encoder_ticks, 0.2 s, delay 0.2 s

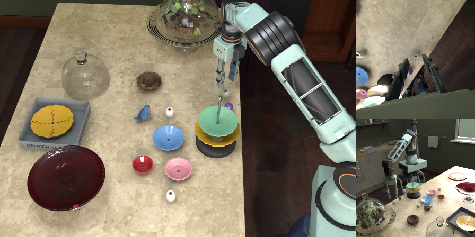R joints 27 51 -39 81 34 60 -36, 401 -447 86, -1 0 -100, -59 -81 0, 44. Torso joints 441. Base. Camera 304 624 1143, 16 -62 -77, -97 -24 0
2351,2632,1610,2970,2435,2728,1638,44,441,0,0,2048

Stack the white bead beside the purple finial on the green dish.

2353,2638,1615,2977,2440,2710,1634,44,441,0,0,2048
